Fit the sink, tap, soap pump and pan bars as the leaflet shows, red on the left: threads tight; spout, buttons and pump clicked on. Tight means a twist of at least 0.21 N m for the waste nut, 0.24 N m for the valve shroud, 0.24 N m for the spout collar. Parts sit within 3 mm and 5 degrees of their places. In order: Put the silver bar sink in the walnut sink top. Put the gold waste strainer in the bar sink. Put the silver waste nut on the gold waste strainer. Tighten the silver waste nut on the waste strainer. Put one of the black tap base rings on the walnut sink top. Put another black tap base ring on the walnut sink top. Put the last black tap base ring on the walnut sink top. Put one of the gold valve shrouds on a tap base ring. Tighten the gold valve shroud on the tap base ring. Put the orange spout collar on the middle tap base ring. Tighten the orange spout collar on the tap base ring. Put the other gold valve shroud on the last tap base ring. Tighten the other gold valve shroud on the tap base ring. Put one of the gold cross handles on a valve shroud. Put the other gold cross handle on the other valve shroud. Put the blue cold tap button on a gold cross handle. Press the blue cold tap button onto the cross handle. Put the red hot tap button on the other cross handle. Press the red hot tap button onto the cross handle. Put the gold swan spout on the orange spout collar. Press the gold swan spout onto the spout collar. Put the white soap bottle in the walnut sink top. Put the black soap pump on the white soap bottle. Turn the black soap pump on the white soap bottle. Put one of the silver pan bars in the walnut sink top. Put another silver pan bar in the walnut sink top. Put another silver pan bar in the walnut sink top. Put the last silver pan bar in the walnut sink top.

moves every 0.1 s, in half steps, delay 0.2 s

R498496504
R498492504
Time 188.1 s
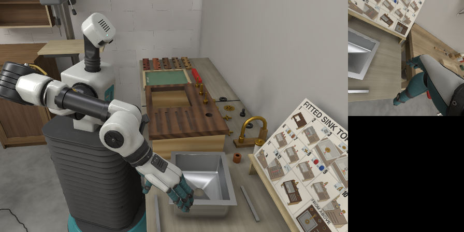C533 R497634356500600500596500473096t515488623i521606624m504606625r487607622l472604602e401572395

R497484502e500490500
R497472502499500498500e501476502
R495458504e501460504
R496452505e506450508
R496444505e511444512
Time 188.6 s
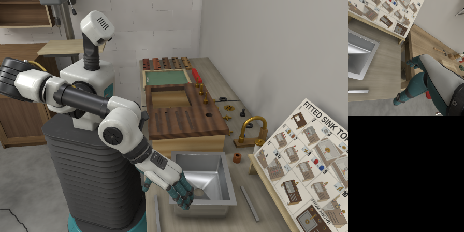C533 R497630356501600500596500473096t515488623i521606624m504606625r487607622l472604602e400570396

R498442504e512442513
R500446503e510446510
R500452503e509450506
R498454501e508452504
R498452501e506452505
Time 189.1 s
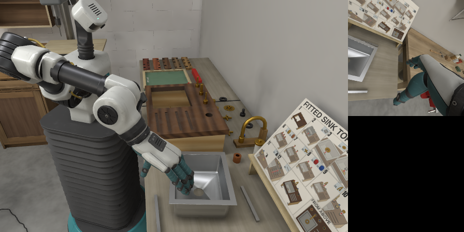C533 R496617356501600500596499473096t515488623i521606624m504606625r487607622l472604602e402556399

R500450503e506452505
R499454506e508454504
R498452504e505454504
R500454503e506456501
R498452501e507456502
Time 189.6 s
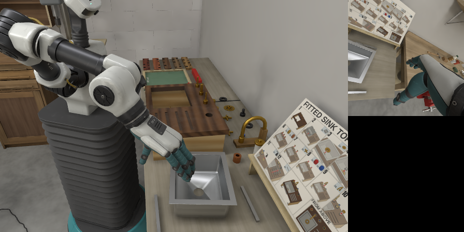C533 R496606356501600500596500473096t515488623i521606624m504606625r487607622l472604602e404543402

R498456504e506458501
R500456503e506458501
R500458503e506458501
R500454503e504456499
R498452504e504454499
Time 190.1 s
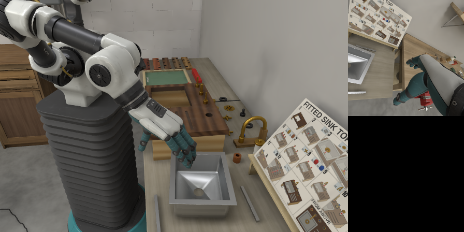C533 R496596356500600500596500473096t515488623i521606624m504606625r487607622l472604602e406531403

R498450504e506454501
R500452503e506456501
R500454503e504458499
R500454503e504458499
R498456504e503458498
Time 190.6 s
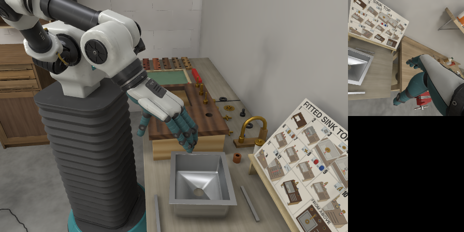C533 R496585356500600500596500473096t515488623i521606624m504606625r487607622l472604602e407519404

R498466504e502462493
R498478504e502474493
hold
hold
R498496504500500500500
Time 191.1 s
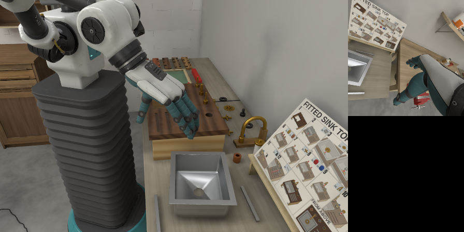C533 R497577356500600500596500473096t515488623i521606624m504606625r487607622l472604602e407509404

hold
hold
hold
hold
R496494501
R492494496
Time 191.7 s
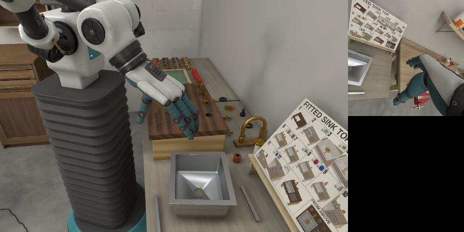C533 R497577356500600500596500473096t515488623i521606624m504606625r487607622l472604602e407509404

R487494492
R480494487502502499500
R475494484
R469496479502504499500
R466496475502504499500
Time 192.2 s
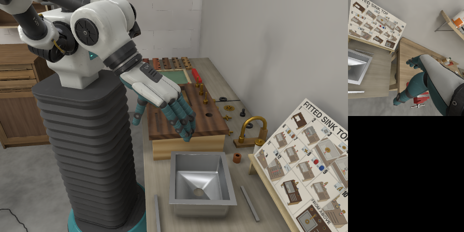C533 R494577354501600501596500472096t515488623i521606624m504606625r487607622l472604602e405510402

R462500473503504498500
R459502469503504498500
R454506469505504496500
R452510466505504496500
R452516466505504496500
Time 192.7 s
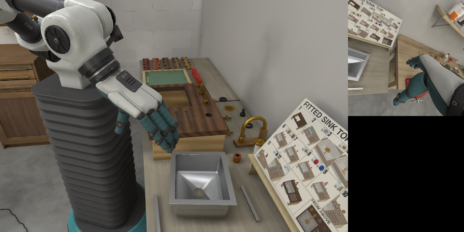C533 R485578346503600503595499469096t515488623i521606624m504606625r487607622l472604602e396516396

R452522466504504499500
R454528469506504498500
R457534473506504498500
R459540476506504498500
R464546479506504498500
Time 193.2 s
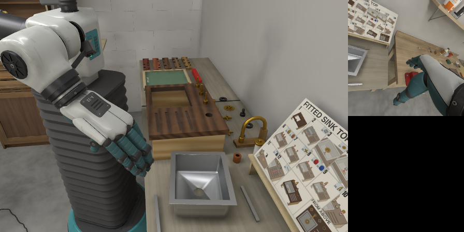C533 R474583337506599508594498466096t515488623i521606624m504606625r487607622l472604602e384529388

R471552485508504497500
R480558490508502497500
R489562496508502497500e491606484
R498564501508502497500e499608488
R509566508508502497500e510612493
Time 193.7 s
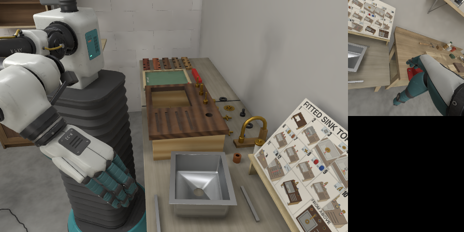C533 R467597332509599515593497463096t515488623i521606624m504606625r487607622l472604602e376550382

R515566514507500500500e517608500
R524564519507500500500
R534560522
R542560526503500500500
R547558529500498503500
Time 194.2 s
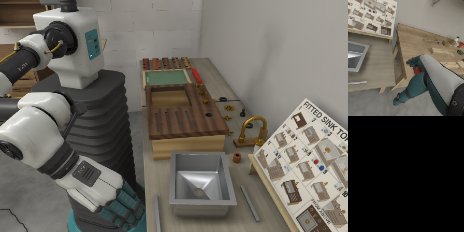C533 R471613334511597521592498462096t515488623i521606624m504606625r487607622l472604602e379576381

R551552531498498504500
R555548533495498506500
R557542535493498508500
R556536538493498508500
R556528541493498510500
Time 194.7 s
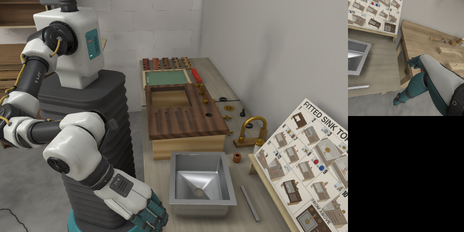C533 R483627341507598520593501463096t515488623i521606624m504606625r487607622l472604602e393598386

R555522543493498510500
R557514545492498509500
R555508546492498509500
R551502547492498509500
R547496549493498508500
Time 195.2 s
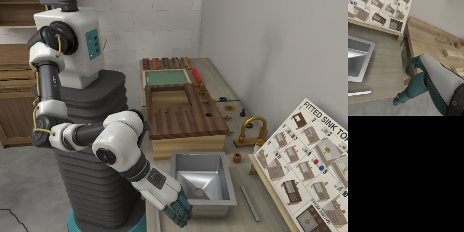C533 R497634350499599515593506464096t515488623i521606624m504606625r487607622l472604602e413611395

R543492547493498508500
R542488546493498508500
R535486543495498506500
R531484541495498506500
R527484535
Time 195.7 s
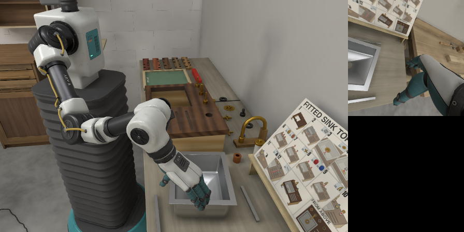C533 R509634361492599509593511465096t515488623i521606624m504606625r487607622l472604602e429615406

R523486533495500504500
R518486527497500502500
R511488522497500502500
R508490514
R504492509498500501500
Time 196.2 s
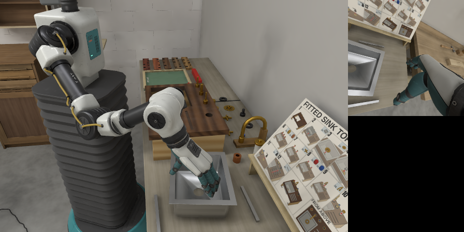C533 R514631368489599506593512466096t515488623i521606624m504606625r487607622l472604602e438615413

hold
hold
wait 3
R496494505
hold
R496494505
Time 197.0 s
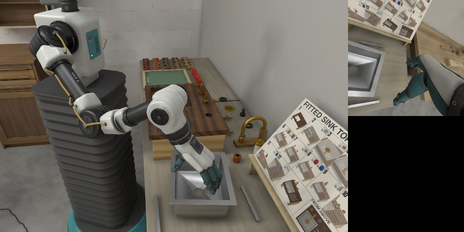C533 R516630370488599505593513466096t515488623i521606624m504606625r487607622l472604602e440614415

hold
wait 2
B500500503
B499499514
B498497530
B498495546
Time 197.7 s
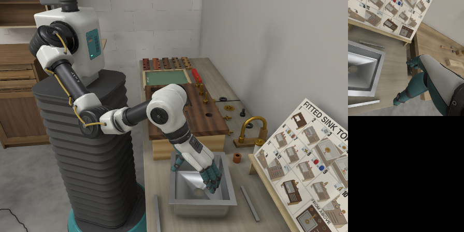C533 R516630370488599505593513466096t515488623i521606624m504606625r487607622l472604602e440615415

B497494558
B497494566
B497494569
B497494568
B496494563
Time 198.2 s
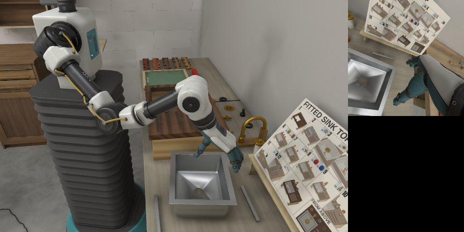C533 R536630390487599503598513483096t515488623i521606624m504606625r487607622l472604602e453615421

B497495553
B498496538
B499498521
hold
hold
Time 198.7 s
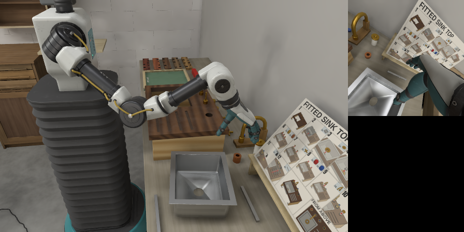C533 R555630419487599500599513504096t515488623i521606624m504606625r487607622l472604602e468615431

hold
hold
hold
R495524496500502503500t500504501i500496501m500495500r500495500l500497502
R491554492499502506500t500512501i500488501m500488500r500488500l500491505
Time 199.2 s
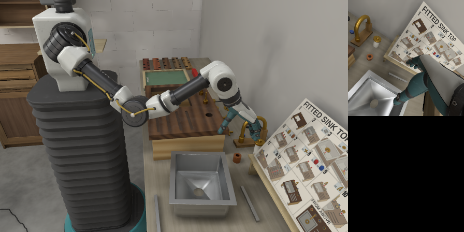C533 R556630421487599500599513505096t515488623i521606624m504606625r487607622l472604602e469615432

R485592486500504510500i500486501m500488500r500488500
R484612482500506510500t500512500i500489500m500488500r500488500l501491504
R482624479498508511500t500512500i500489500m500488500r500488500l501490503
R483622480498506511500t500513500i500489500m500488500r500488500l500490502
R484596485499504508500t500507500i500498500m500499500r500495500l500494501
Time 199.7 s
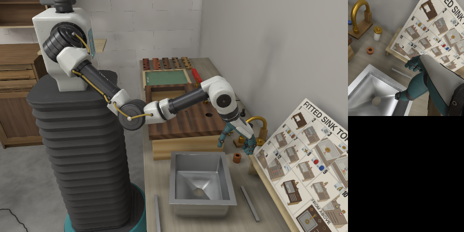C533 R554646418481598500598519502076t515501624i521591626m504593625r488593622l472595607e465619432

R487566490499504506500t501527496i500488499m500494499r500495500l500495500
R492532496t500505500i500496500m500498500
Rt502526494i500483497m500488498
Rt500489501i500503500m500498500
hold
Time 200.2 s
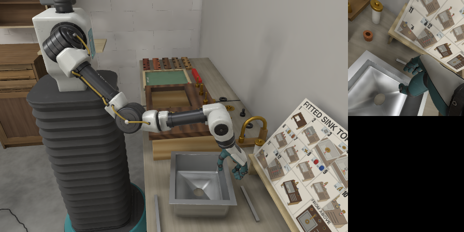C533 R551668414474597501597526498041t515523623i521578625m504582625r488581622l473583609e463622433

hold
hold
hold
R498494501
hold
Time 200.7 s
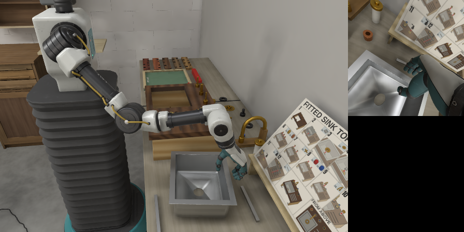C533 R551668414474597501597526498049t515515624i521579625m504579625r488580622l473582609e463622433

hold
R498496501
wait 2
R497514502
R495534504
R495550504
R497550502
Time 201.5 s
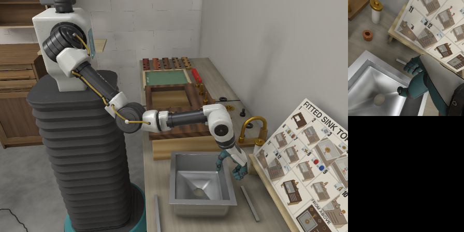C533 R551669414475597501597525498049t515515624i521579625m504579625r488580622l473582609e463622433

R497540502500500500500
R497528502
R498520501
R498516501
R498510501
